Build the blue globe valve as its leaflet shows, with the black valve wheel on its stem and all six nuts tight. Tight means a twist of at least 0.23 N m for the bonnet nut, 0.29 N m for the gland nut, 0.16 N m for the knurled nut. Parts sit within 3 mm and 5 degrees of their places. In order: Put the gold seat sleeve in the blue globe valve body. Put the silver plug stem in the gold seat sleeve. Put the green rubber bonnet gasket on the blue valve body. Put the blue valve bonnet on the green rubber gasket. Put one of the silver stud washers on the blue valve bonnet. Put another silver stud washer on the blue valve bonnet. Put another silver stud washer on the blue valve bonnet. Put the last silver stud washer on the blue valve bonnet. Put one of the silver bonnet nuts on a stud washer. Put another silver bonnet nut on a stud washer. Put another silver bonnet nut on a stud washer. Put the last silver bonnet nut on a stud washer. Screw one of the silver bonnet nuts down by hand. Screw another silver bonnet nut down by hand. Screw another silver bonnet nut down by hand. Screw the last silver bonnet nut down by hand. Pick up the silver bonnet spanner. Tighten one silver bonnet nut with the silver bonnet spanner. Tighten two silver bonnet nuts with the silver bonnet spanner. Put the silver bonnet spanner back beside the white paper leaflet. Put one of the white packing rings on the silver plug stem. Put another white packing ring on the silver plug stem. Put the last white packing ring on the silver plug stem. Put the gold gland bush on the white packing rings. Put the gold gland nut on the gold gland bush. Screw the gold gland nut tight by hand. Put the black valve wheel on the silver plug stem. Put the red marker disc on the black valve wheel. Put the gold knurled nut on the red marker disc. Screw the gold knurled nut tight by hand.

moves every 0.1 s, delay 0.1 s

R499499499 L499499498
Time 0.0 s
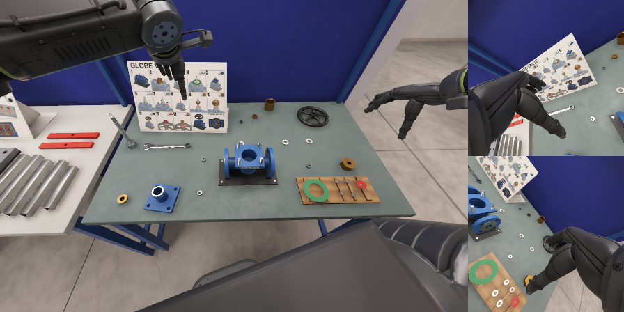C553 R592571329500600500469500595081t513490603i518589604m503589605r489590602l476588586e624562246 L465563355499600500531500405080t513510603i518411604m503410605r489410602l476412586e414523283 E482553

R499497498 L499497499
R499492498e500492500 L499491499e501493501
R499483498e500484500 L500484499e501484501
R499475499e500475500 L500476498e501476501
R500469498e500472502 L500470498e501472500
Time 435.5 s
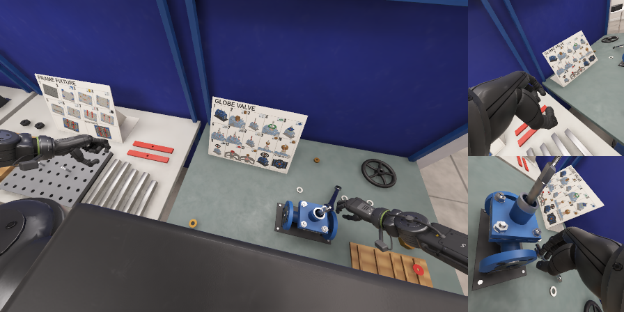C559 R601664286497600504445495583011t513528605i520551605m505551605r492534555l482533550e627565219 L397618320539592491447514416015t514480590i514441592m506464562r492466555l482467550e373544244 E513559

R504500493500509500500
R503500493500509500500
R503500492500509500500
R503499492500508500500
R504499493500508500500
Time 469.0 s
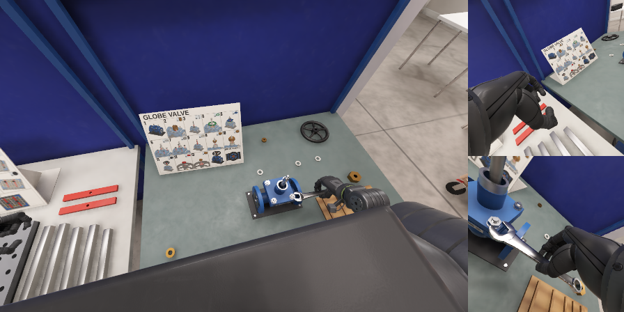C558 R582658308498600500483500599013t513524605i520549605m505550605r491536547l482535543e597598213 L369618266539592509488514402015t514480590i514441592m506464562r492466555l482467550e381544187 E487558

R496500501t502519494
R496500500t502518494
R496499499t502516495i498492497
R496499499t502515496m500493497
R495499499t501514496i498493497
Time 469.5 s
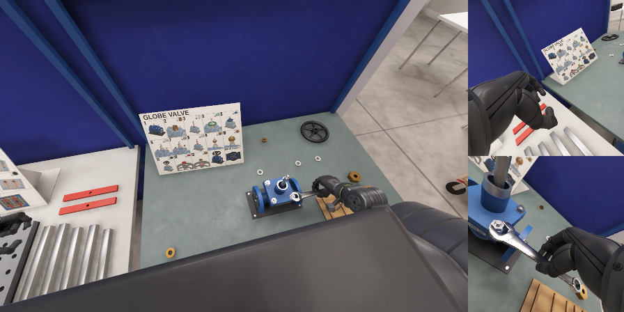C558 R581658308497600500482500598013t513524605i521549605m505550605r491536547l482535543e597599214 L369618266539592509488514402015t514480590i514441592m506464562r492466555l482467550e381544187 E487558

R495500500t501513496m499494497
R496500500
hold
Rt502517495i499492497m500493497
Rt502519494i498491497
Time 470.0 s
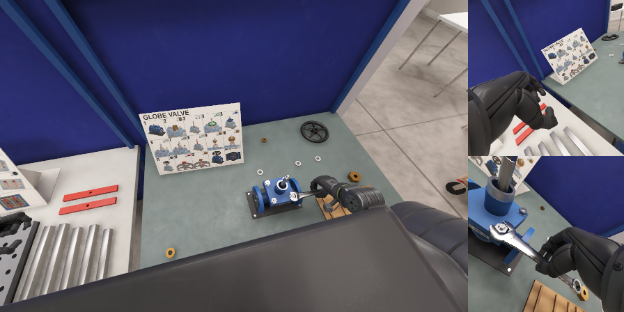C558 R579658308497600500482500598013t513523605i520549605m505549605r491536547l482535543e596600214 L369618266539592509489514402015t514480590i514441592m506464562r492466555l482467550e381544187 E487558

Rt502520493m500492496
Rt502519494
R501500498500502500500t502518494
R502500496502505500500
R502499494503507500500
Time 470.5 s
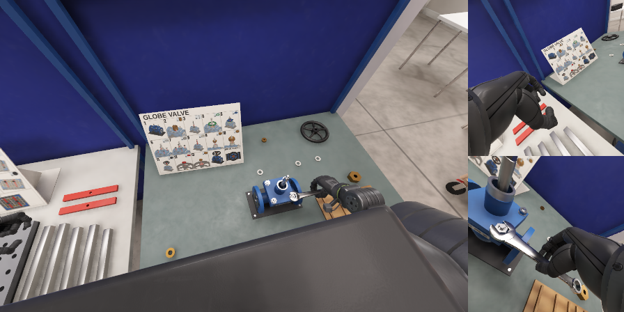C558 R579658308497600500483500599013t513524605i520549605m505549605r491536547l482535543e596600214 L369618266539592509488514402015t514480590i514441592m506464562r492466555l482467550e381544187 E487558

R502499492503509500500t501517495m500493497
R501500492501509500500
R501500492500509500500
R501500502500498500500t502513496m499490495
hold
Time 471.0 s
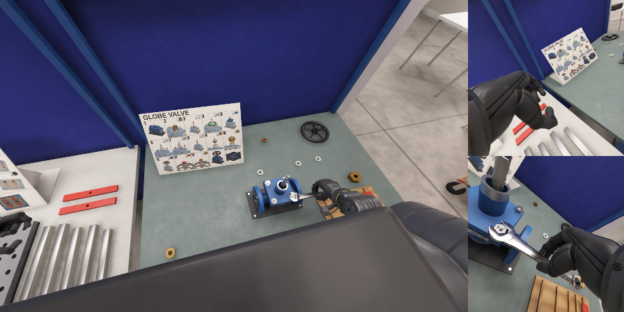C558 R579658305497600503495497600013t512526604i520551606m506552606r491536547l482535543e588602208 L369619266539592509489514402015t514480590i514441592m506464562r492466555l482467550e381544187 E487558

hold
R501499500t502515495m499492496
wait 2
R501500500t502518494i499490495m500491496
Rt503519494i499489495
Rt503520494m500490496
Rt503522493i497489496
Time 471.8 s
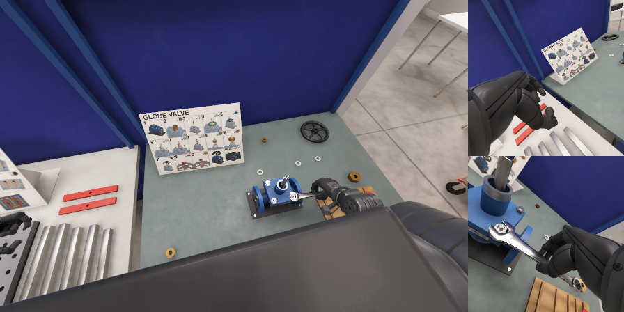C558 R579658307497600503490497599013t513524605i521549605m505550605r491536547l482535543e591601210 L369618266539592509488514402015t514480590i514441592m506464562r492466555l482467550e381544187 E487558

Rm499490495
Rt502520493
Rt502518494i498490496m499491495
R501500499500501500500t502515495m499492496
R501499495500506500500i499491497
R501499491500510500500m500492497
R501499491500509500500t502516495i499490496
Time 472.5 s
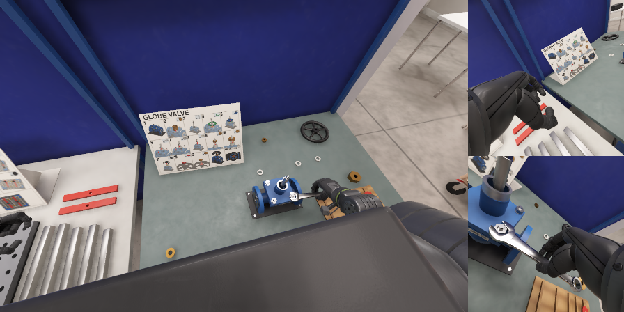C558 R579658306497600503494497600013t513525604i520550605m505551605r491536547l482535543e589601209 L369618266539592509489514402015t514480590i514441592m506464562r492466555l482467550e381544187 E487558

Rt502516495i498489495m500489495
hold
Rt503514496
hold
Rt503516495i498487495m498487494
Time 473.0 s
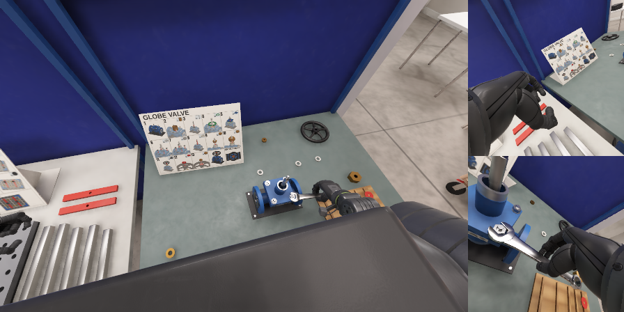C558 R579658304498600503500497600013t512526604i520551605m506552606r491536547l482535543e585603206 L369618266539592509489514402015t514480590i514441592m506464562r492466555l482467550e381544187 E487558

hold
hold
R501500496499501500500i497488495m500488494
R501500495499503500500
hold
